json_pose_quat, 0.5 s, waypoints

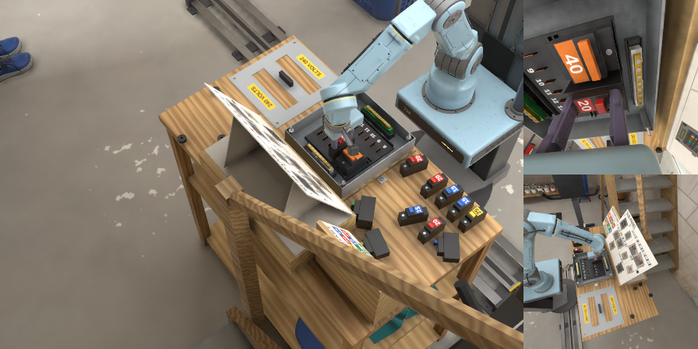R 544 20 101, 1 0 -100, 100 0 1, 43. Base. Camera 1255 812 1613, -27 -47 -84, -81 59 -6
{"arm": {"position": [0.544, 0.020, 0.101], "rotation": [0.001, 0.706, 0.708, 0.003], "gripper": 0.043}, "base": [0.000, 0.000, 0.000]}

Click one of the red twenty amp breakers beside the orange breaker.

{"arm": {"position": [0.544, 0.024, 0.089], "rotation": [-0.002, 0.706, 0.708, 0.009], "gripper": 0.034}}
